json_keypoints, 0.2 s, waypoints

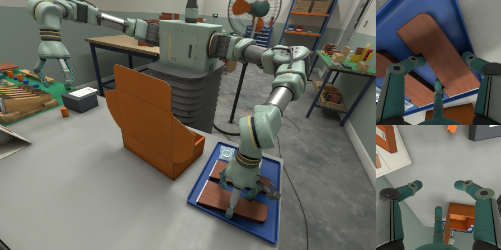R 568 -258 199, 18 18 -97, -81 59 -4, 73, tips 0 -45 147, 38 22 147, -38 22 147. L 549 468 21, 0 0 -100, 100 6 0, 73, tips 0 60 147, 32 -18 147, -32 -18 147. Base. Camera 917 475 476, -75 -37 -55, -49 87 8
{"right": {"points": [545.8, -279.5, 314.7, 605.1, -285.6, 200.6, 530.0, -230.5, 196.7], "thumb": [0.0, -44.8, 146.7], "index": [38.4, 22.5, 146.6], "middle": [-38.4, 22.5, 146.6]}, "left": {"points": [549.0, 467.9, 141.1, 595.2, 471.0, 21.0, 502.2, 465.8, 21.2], "thumb": [0.0, 60.4, 146.6], "index": [32.1, -18.1, 146.7], "middle": [-31.6, -18.3, 146.6]}, "base": [0.0, 0.0, 0.000]}

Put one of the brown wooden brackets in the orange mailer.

{"right": {"points": [545.9, -279.6, 314.7, 605.3, -285.7, 200.5, 529.9, -230.4, 196.7], "thumb": [0.0, -45.0, 146.8], "index": [38.5, 22.5, 146.6], "middle": [-38.5, 22.5, 146.6]}, "left": {"points": [549.0, 467.9, 141.2, 592.1, 470.9, 21.1, 505.3, 465.9, 21.2], "thumb": [0.0, 60.1, 146.7], "index": [27.1, -16.1, 146.7], "middle": [-27.6, -15.8, 146.6]}, "base": [-0.1, 0.1, 0.000]}
